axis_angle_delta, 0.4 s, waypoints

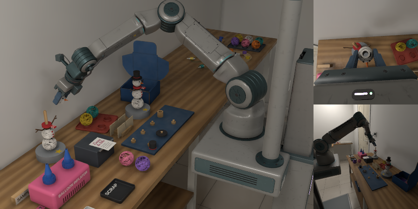R 717 212 250, 59 1 -81, 1 -100 0, 40. Base. Camera -260 1284 952, 41 -79 -46, -89 -46 -1

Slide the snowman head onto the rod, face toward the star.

position: 4.7 4.1 0.1; rotation: 0.02 -0.15 -0.99 3.6; gripper: 3.7
base: 0.0 0.0 0.0
